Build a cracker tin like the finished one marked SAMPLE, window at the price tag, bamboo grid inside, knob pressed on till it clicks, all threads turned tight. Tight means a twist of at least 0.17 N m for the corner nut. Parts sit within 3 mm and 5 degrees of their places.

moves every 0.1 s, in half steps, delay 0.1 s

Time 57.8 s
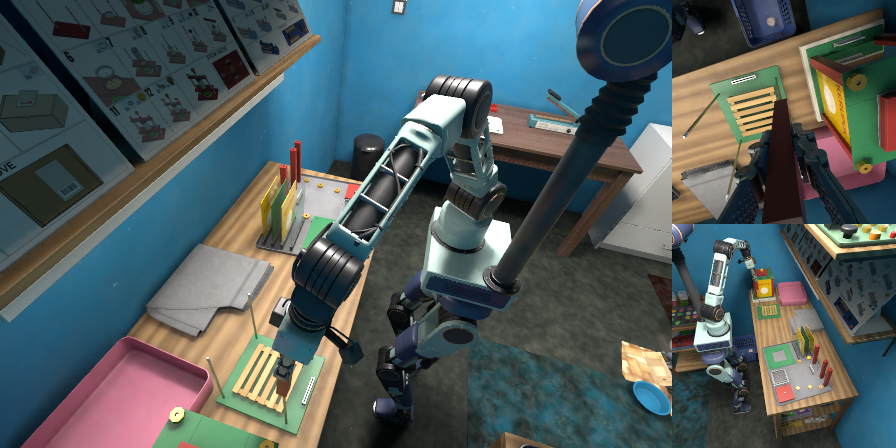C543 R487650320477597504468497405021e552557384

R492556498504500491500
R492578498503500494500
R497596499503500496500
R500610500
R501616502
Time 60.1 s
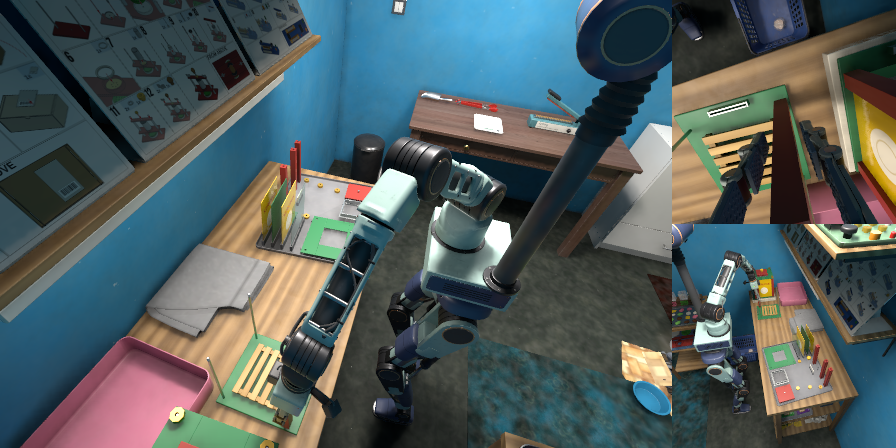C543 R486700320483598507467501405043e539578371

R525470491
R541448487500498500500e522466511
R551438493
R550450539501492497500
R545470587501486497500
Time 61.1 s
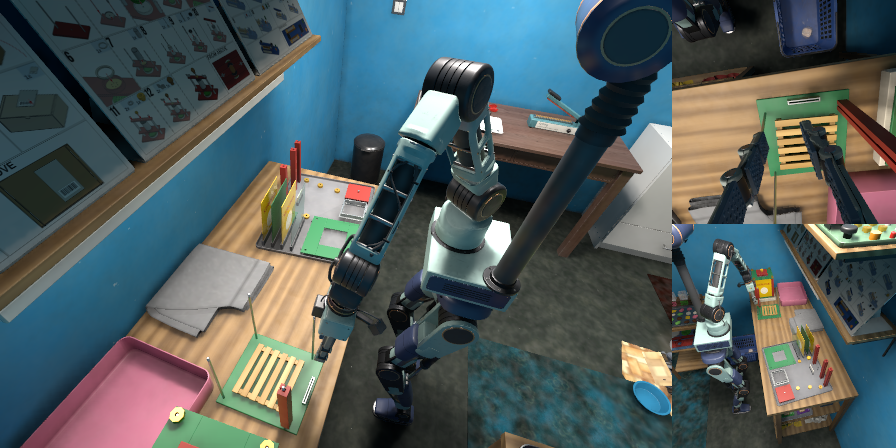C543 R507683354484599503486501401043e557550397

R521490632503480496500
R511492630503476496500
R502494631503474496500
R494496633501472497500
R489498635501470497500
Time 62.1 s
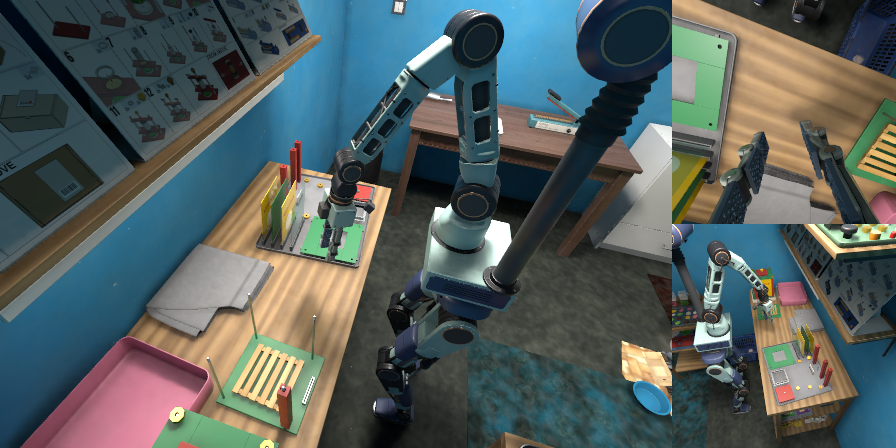C543 R507681427489599496537501407043e568542434

R486498635502468499500
R487498636500468500500
R485500636501470502500
R486500637503470501500e504528580
R486498635503468501500
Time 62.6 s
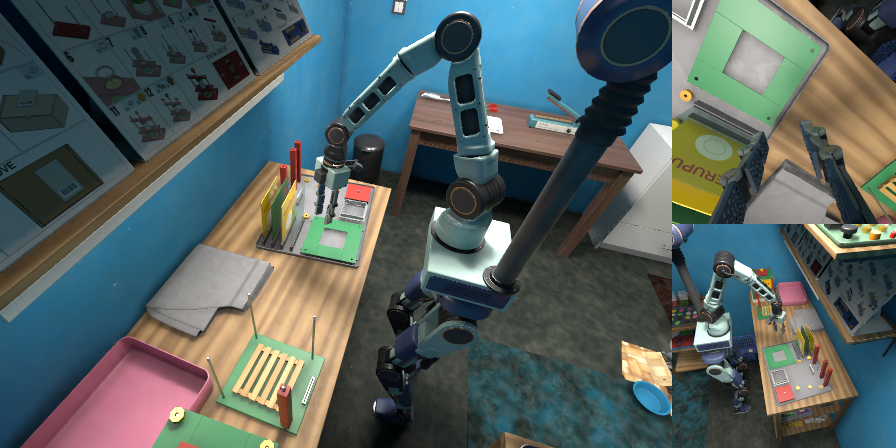C543 R503681464491599492563499422043e569548455

R486498635501468502500
R485500633501468502500
R484500634501470502500
R481500629499470503500
R469504619499470503500
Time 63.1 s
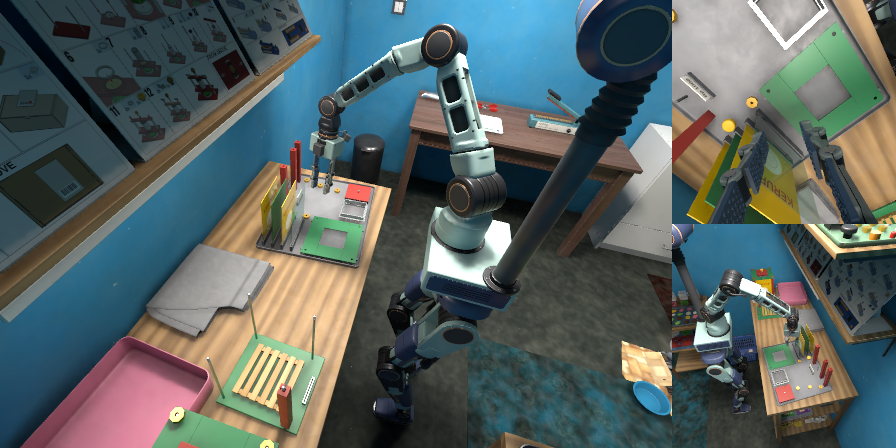C543 R499680500493599488583499444043e569562477

R451510606501470502500
R426516590501470502500
R409520572499470503500
R409522554499474503500
R411520541500478504500
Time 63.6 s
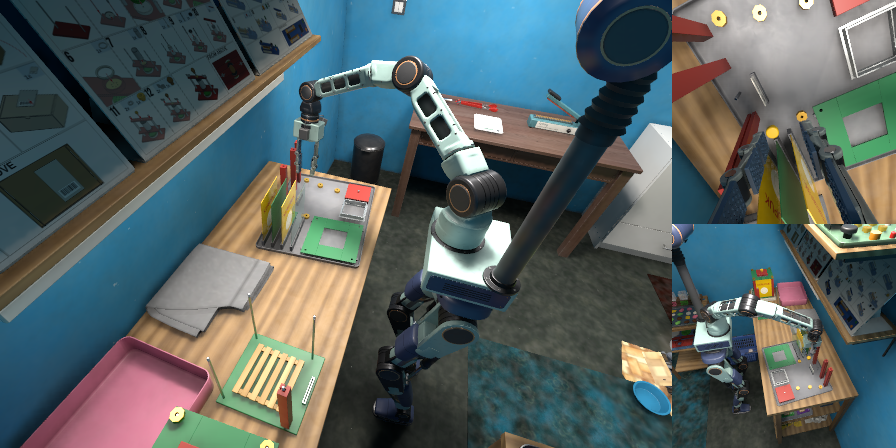C543 R480684524496599483595498470043e553589490

R423516530502482504500
R441514521502488504500
R463510511501492502500
R482504505
R494500501
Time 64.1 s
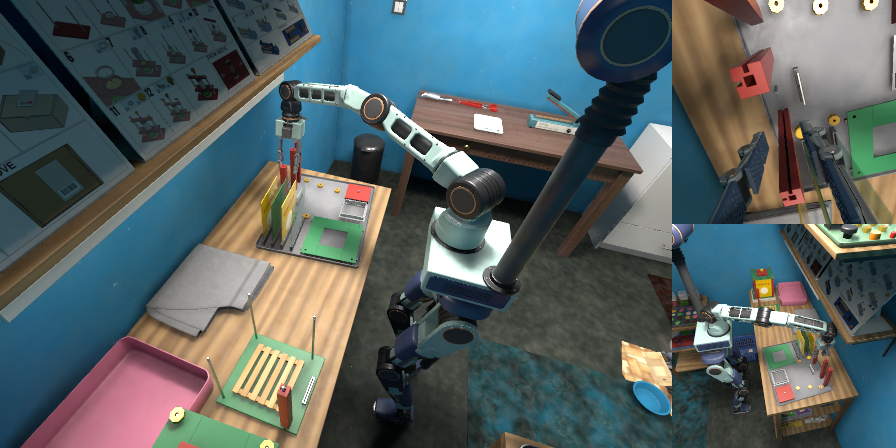C543 R467687529497598482598499481043e539610488

hold
hold
R496508493
R496518484
R494532472
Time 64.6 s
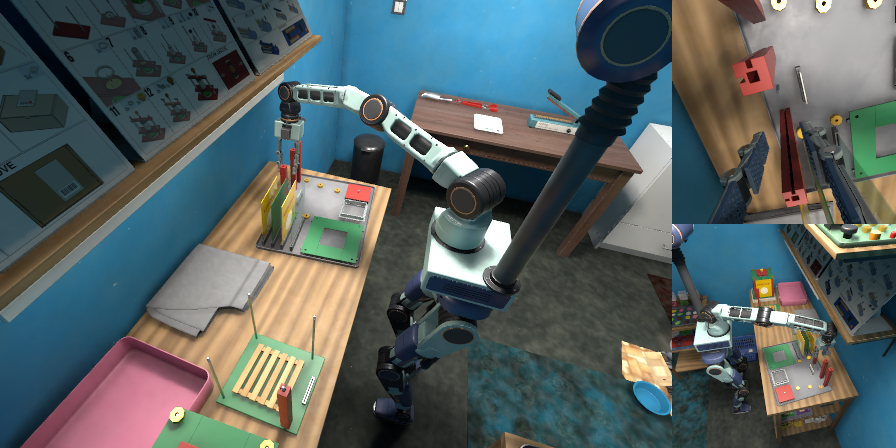C543 R467689527497598483598500480043e539608488

R492542464
R491546462
R492542464
R495530473
R496518484
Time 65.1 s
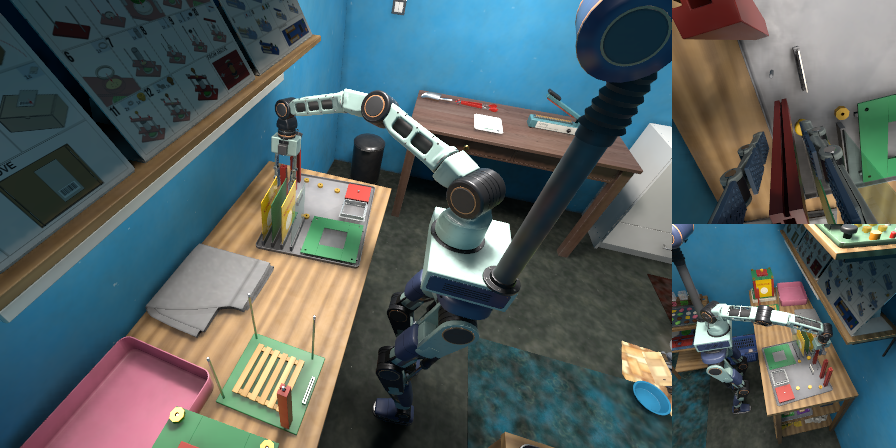C543 R465700518497599483598500480043e540606488

R497508495500500500500
hold
hold
R500498500500500500467
hold
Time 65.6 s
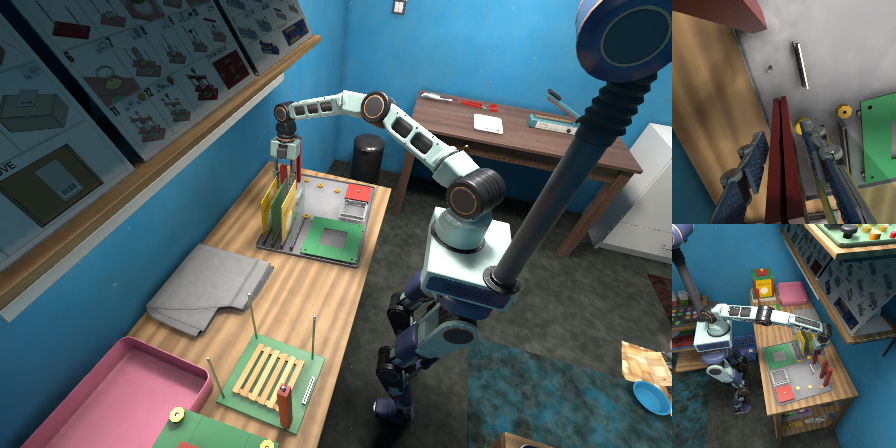C543 R464701517497599483598500480042e539607487

hold
hold
hold
hold
hold
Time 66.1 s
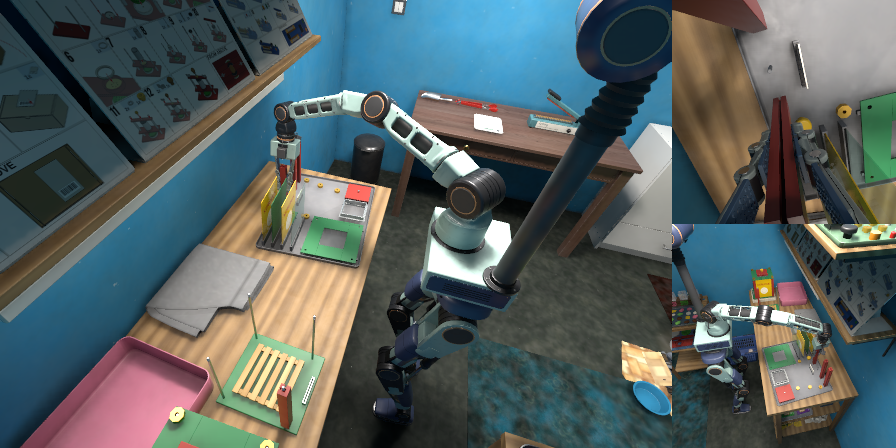C543 R464701517497599483598500480022e539607487

hold
R500492500
R500482500
R500466500
R500454500
R502452499
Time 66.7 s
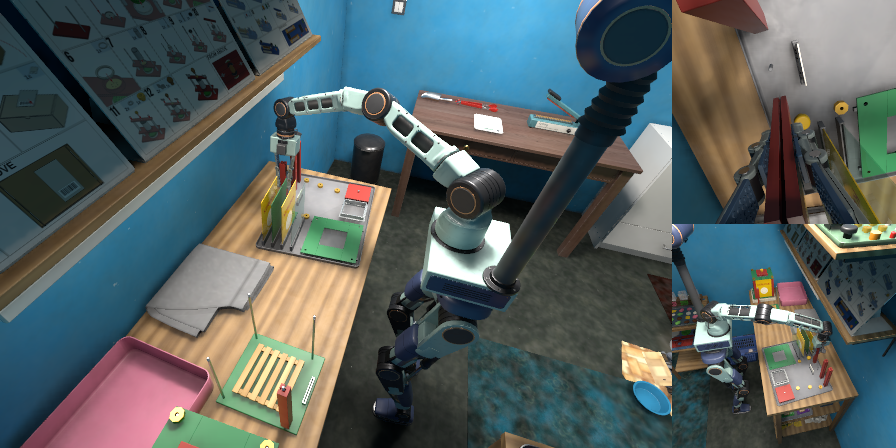C543 R464695517497599483598500480022e540603487

R500456500
R500470500
R502478499
R519480492499506498500
R543474486501512497500
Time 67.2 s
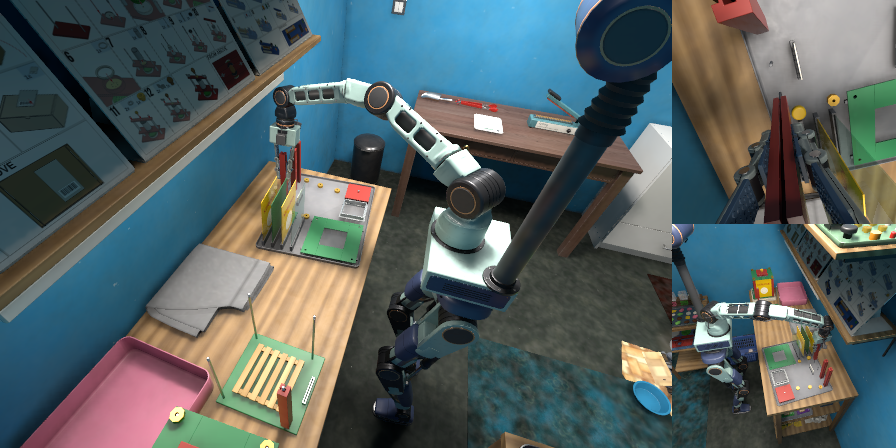C543 R466687517497599483598499479022e542597486

R572458477502520499500
R596444467502528499500e595380490
R604440457503530496500
R595444449500530496500
R572448436500530496500
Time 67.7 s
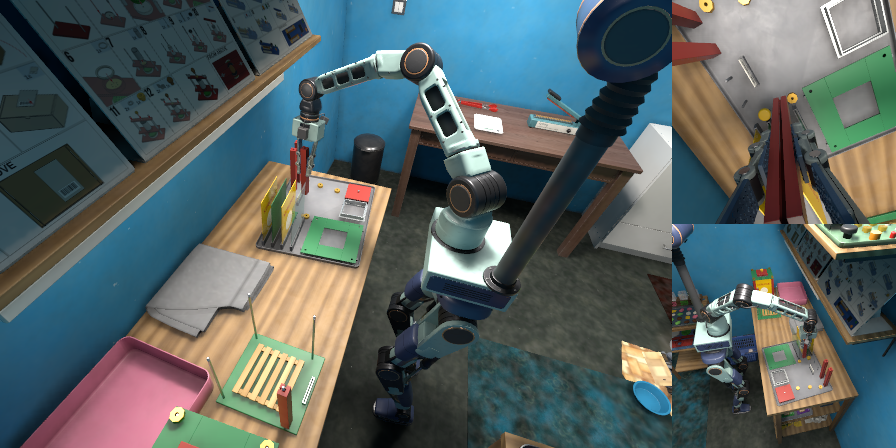C543 R490673507494599487589500455022e565567480

R550454425500530496500
R522460411500528496500
R497464397501528497500
R478468383501526497500
R466472378499526498500
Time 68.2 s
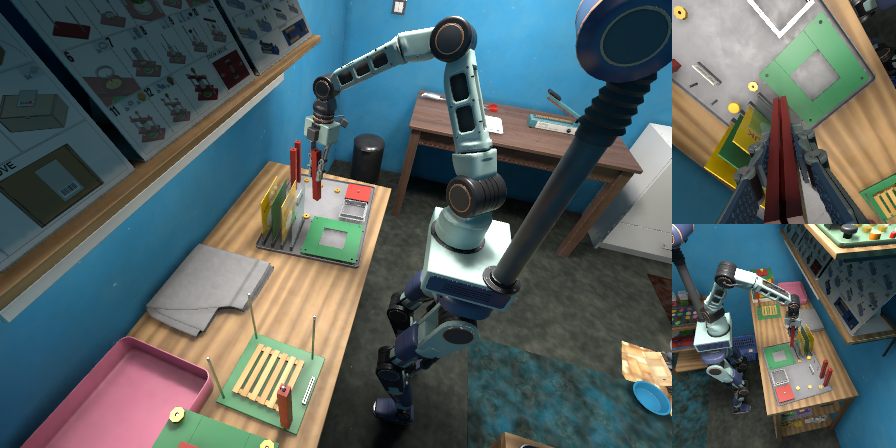C543 R494663481493599491574499432022e570550460

R460476376500526500500
R461476373500526500500
R460474372500526500500
R459474374500526500500
R460474376498526501500
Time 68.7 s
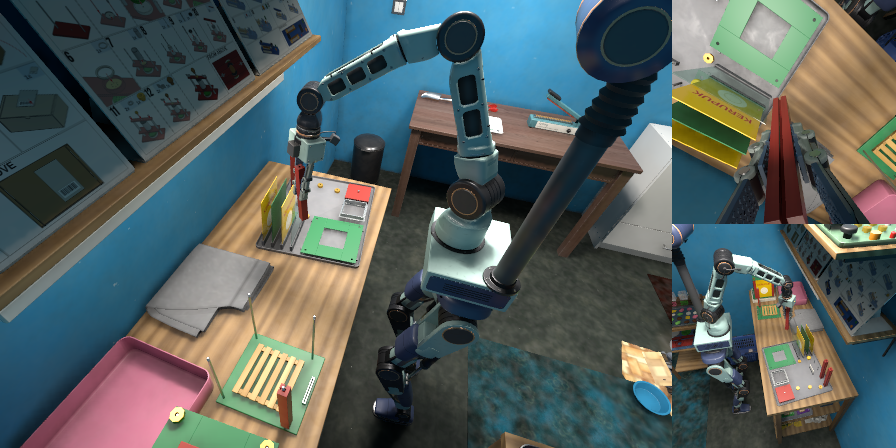C543 R483656447491599495554501416022e566545444

R462474375498526501500e479498466
R462474375498526501500
R461474373500526500500
R462474375500526500500
R462474375498528501500
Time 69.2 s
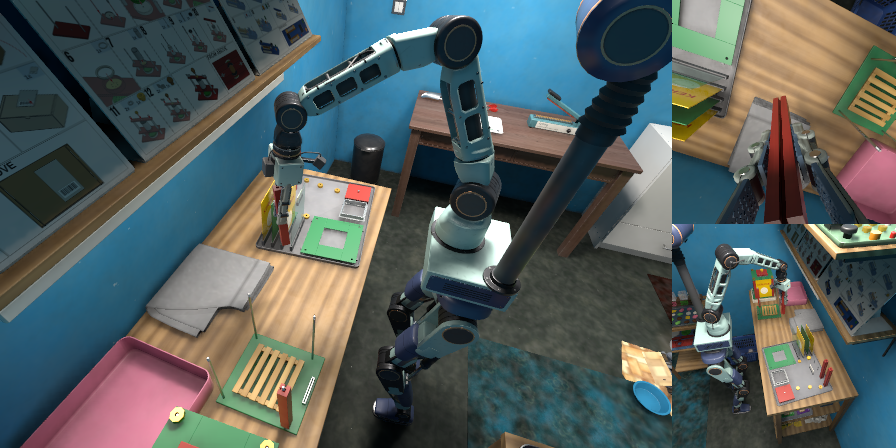C543 R472649413489599498532502405022e558546433

R462474375499528503500
R460476376499526503500
R460476376499526503500
R461476378499526503500
R461480378497526504500
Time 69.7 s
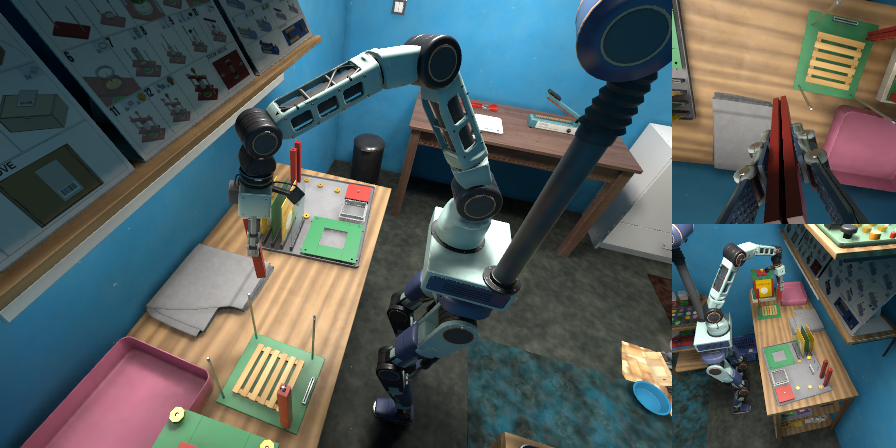C543 R461642379488599502507503400022e545553418

R460486376497528504500
R459496377499530503500
R457504378500532504500
R458512389498530505500
R460514401497528506500
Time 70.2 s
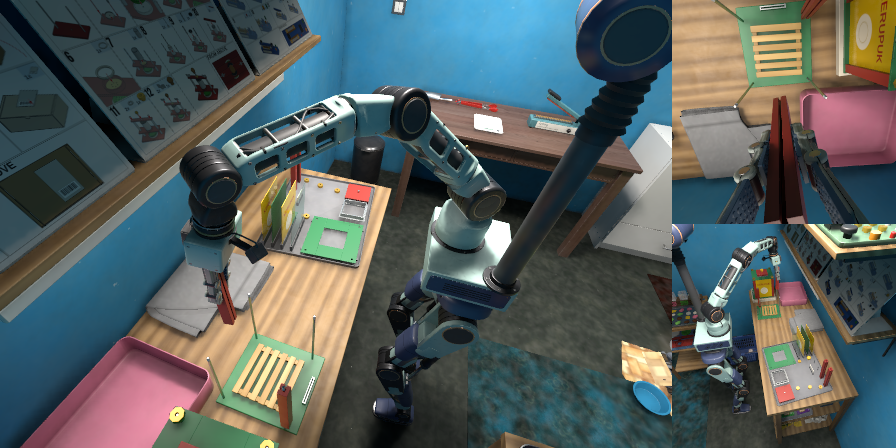C543 R450642346486599506479502402022e531572393

R467512427498522505500
R478508451498514505500
R488502474497508504500
hold
hold
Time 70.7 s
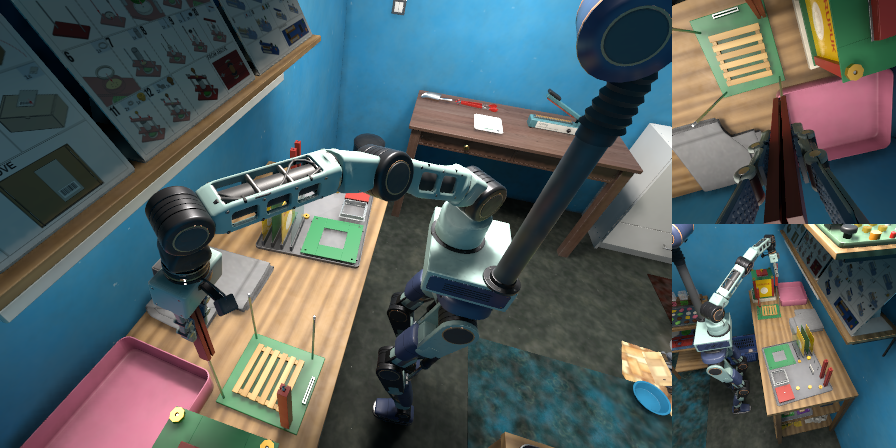C543 R445644334483598506467501406022e526588380

hold
hold
R502500499
R504504498
R503506496
R502508499
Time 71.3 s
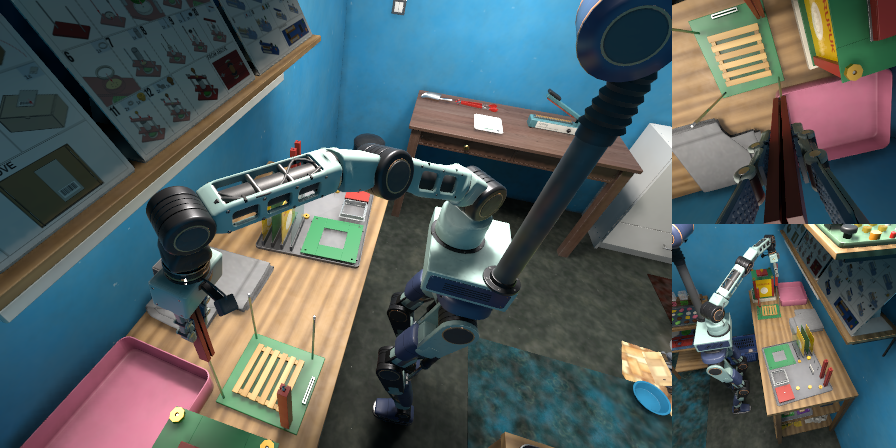C543 R445644333483598506467500406022e527587381

R500510500
R500510500
R500510500
R500510500
R500508500
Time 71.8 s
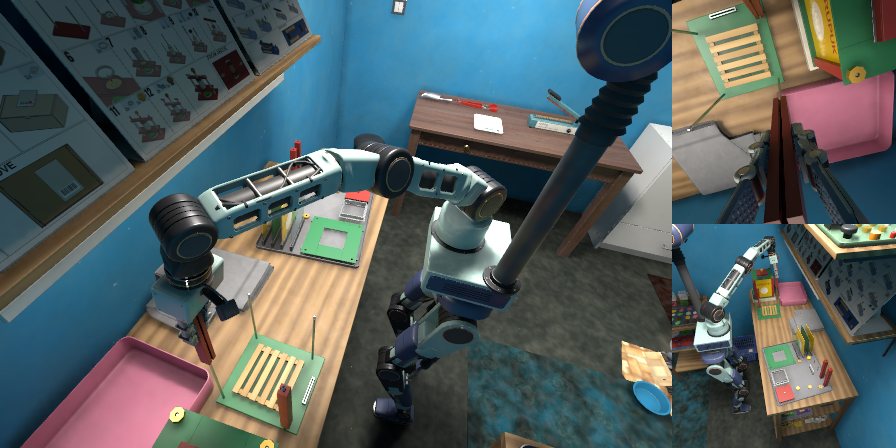C543 R445647333483598506467500406022e527587381

R500508500
R500510500
R500500500
hold
hold
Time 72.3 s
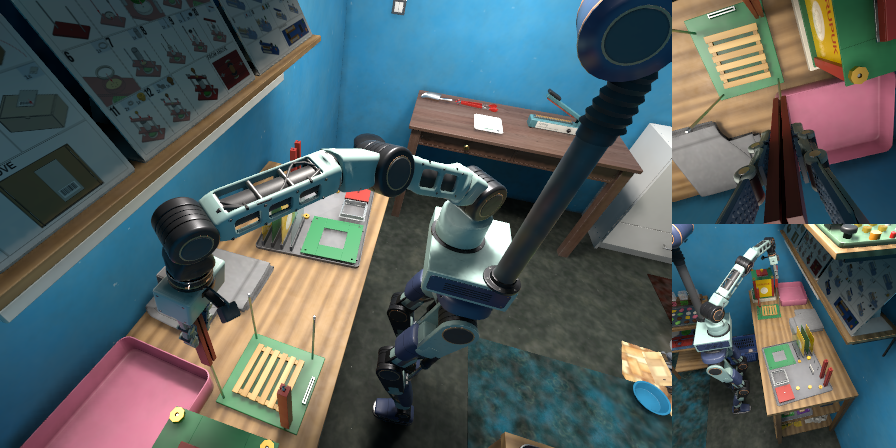C543 R445648333483598506467500406022e527586381

hold
hold
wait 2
R503496501501500502500
R508496502500500504500
R511494503497500506500
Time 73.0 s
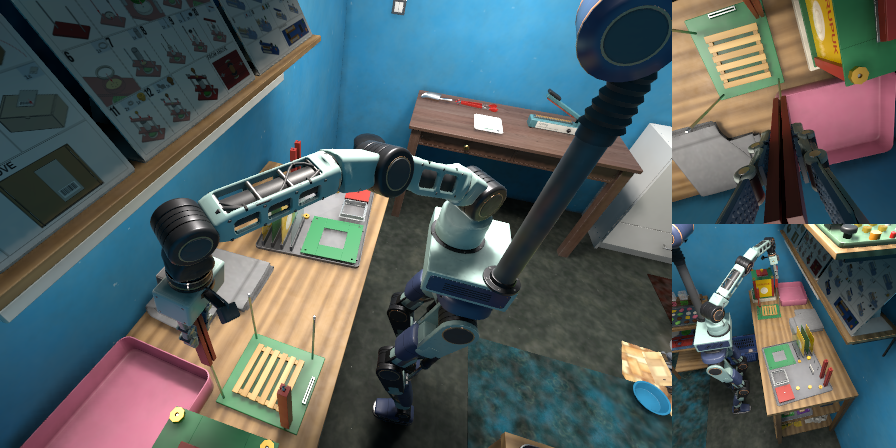C543 R445648333482598506467500406022e528583382

R512494505497500506500
R512498505497500506500
R511502503
R505504502
R500506500
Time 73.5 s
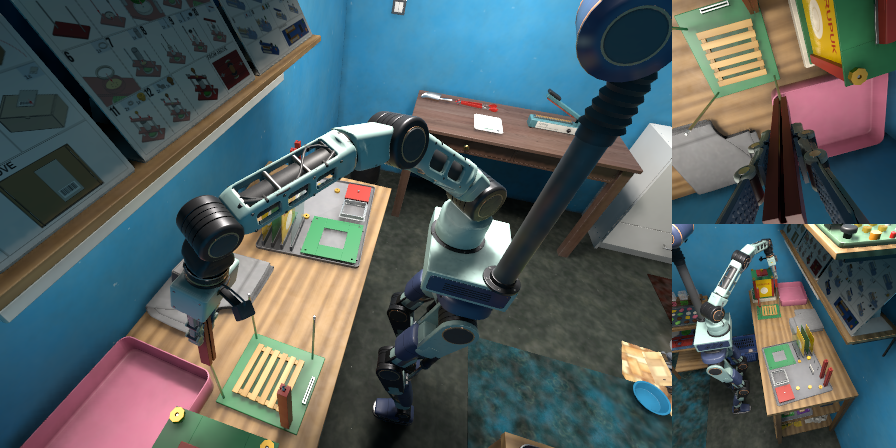C543 R448648334476597503467495406022e532574387

R497508499503498494500
R496508497
R497506499503500496500
hold
hold
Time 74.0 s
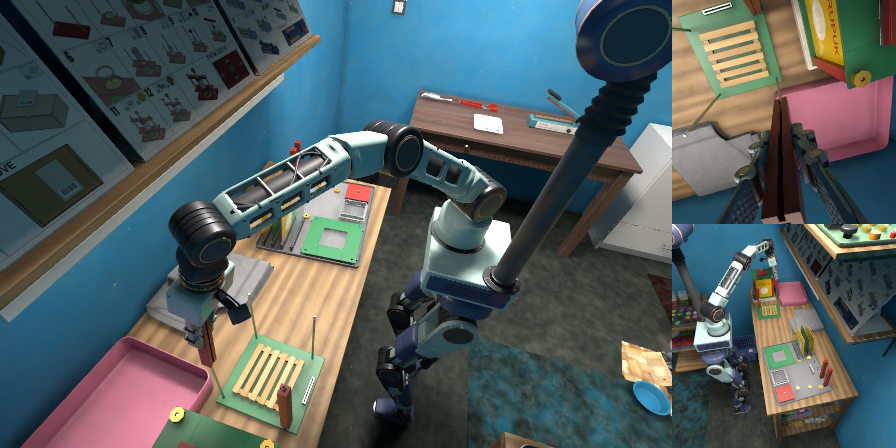C543 R447650334479598505468498405022e530579385

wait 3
R501498502
hold
hold
R498510501501500497500
R496528500503500494500
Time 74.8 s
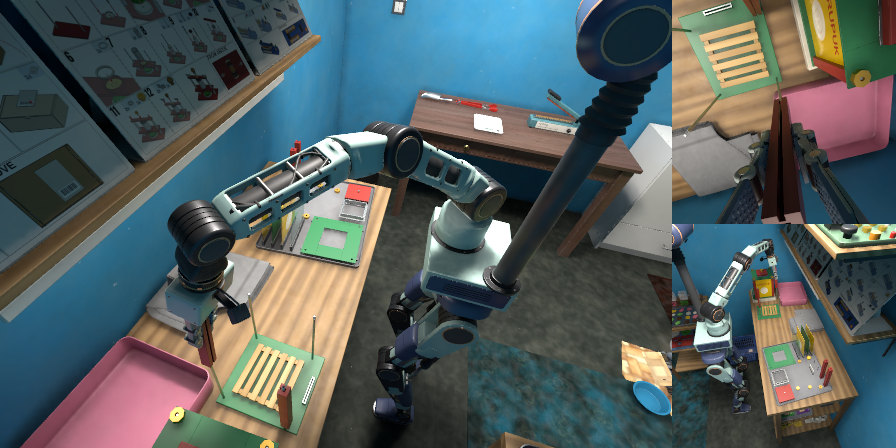C543 R447650334479598505468498405022e529579385

R493556499505500493500
R493580499505500493500
R496596500
R498610501
R501616502
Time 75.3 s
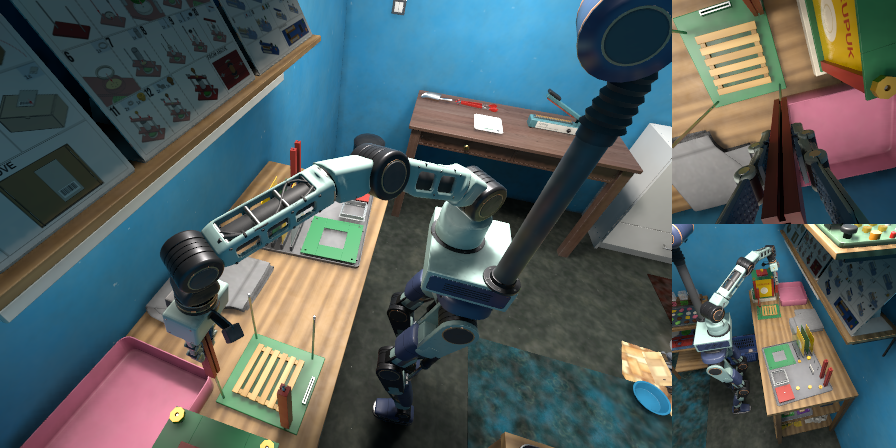C543 R445668333484599507468501405022e524591382

R502614504
R502606504
R502596504
R502564504
R502536504
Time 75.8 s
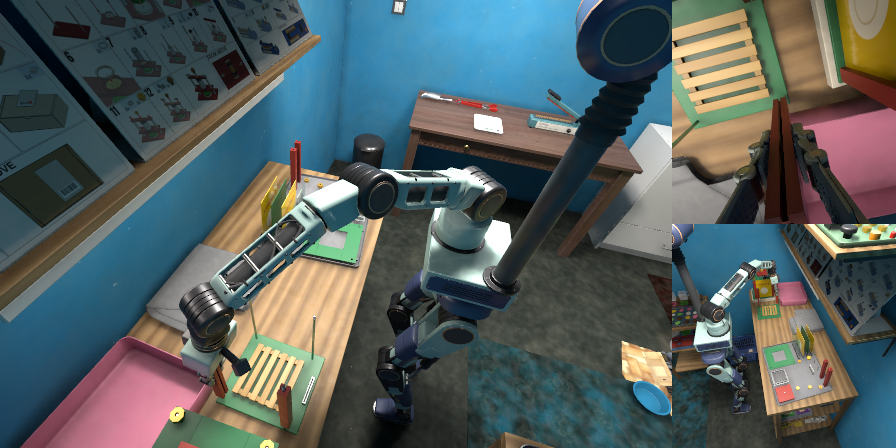C543 R445696333484599507468501405022e521600380

R502514504
hold
hold
hold
R500498500500500500500
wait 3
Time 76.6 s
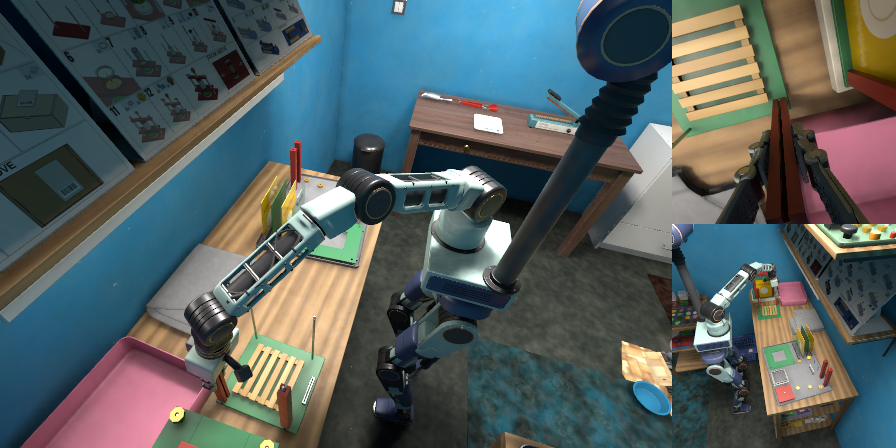C543 R445699333484599506468501405022e521601380

R500500500500500500521
hold
hold
hold
hold
hold
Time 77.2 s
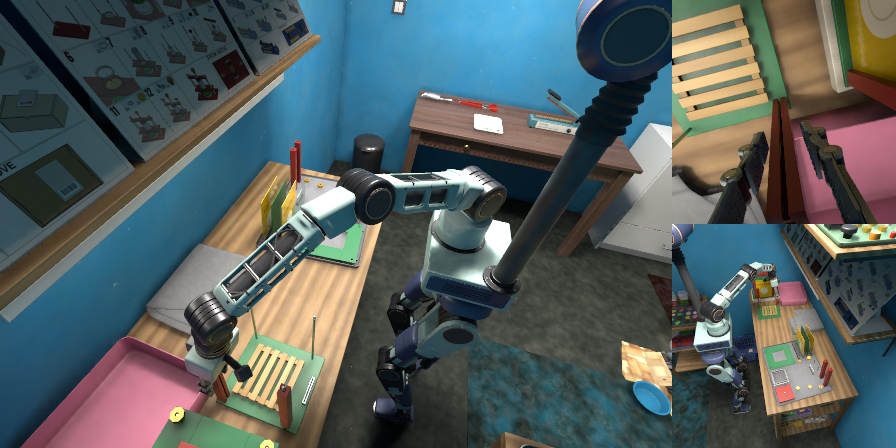C543 R445699333484599506468501405043e521601380

hold
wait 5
R510488497
R524474494
R542452489
R553438492502502499500
